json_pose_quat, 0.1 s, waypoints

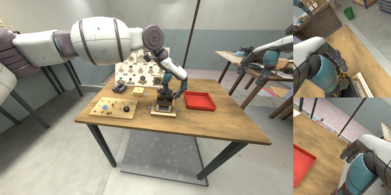R 727 -449 220, -1 0 -100, 100 -5 -1, 90, tips 22 3 153, 34 113 155, 9 113 154. L 660 -87 140, 0 2 -100, 8 100 2, 15, tips 21 -40 153, 34 -76 155, 9 -76 154. Base. Head 4 38. Camera 265 7 418, 79 6 -61, 7 -100 0
{"right": {"position": [0.727, -0.449, 0.220], "rotation": [0.003, -0.725, -0.689, 0.003], "gripper": 0.090, "thumb": [0.022, 0.003, 0.153], "index": [0.034, 0.113, 0.155], "middle": [0.009, 0.113, 0.154]}, "left": {"position": [0.660, -0.087, 0.140], "rotation": [0.002, -0.042, -0.999, -0.010], "gripper": 0.015, "thumb": [0.021, -0.040, 0.153], "index": [0.034, -0.076, 0.155], "middle": [0.009, -0.076, 0.154]}, "base": [0.000, 0.000, 0.000], "head": [0.075, 0.661]}

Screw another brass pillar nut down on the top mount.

{"right": {"position": [0.726, -0.449, 0.220], "rotation": [-0.002, -0.728, -0.686, 0.000], "index": [0.034, 0.114, 0.155]}, "left": {"position": [0.657, -0.087, 0.142], "rotation": [-0.001, 0.119, -0.993, -0.001], "gripper": 0.016, "thumb": [0.021, -0.040, 0.154]}, "head": [0.067, 0.662]}
